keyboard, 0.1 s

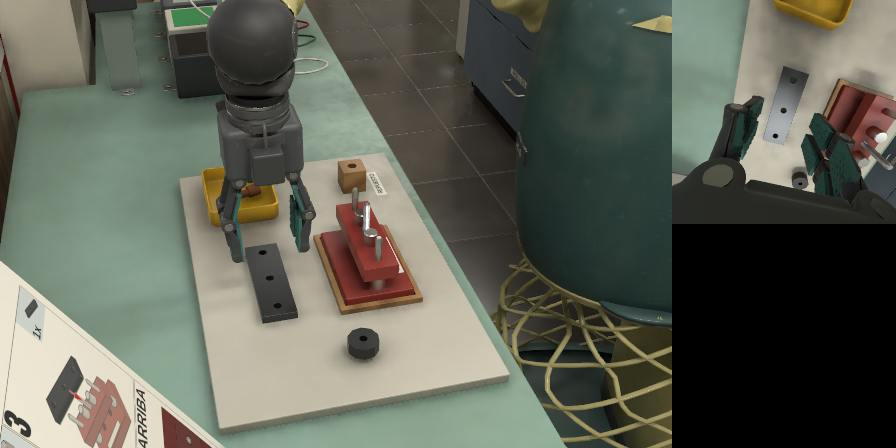R -77 536 731, 1 100 1, 97 -1 24, 60. Camera 623, 0 58 81, 100 0 0

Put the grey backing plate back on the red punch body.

> f2
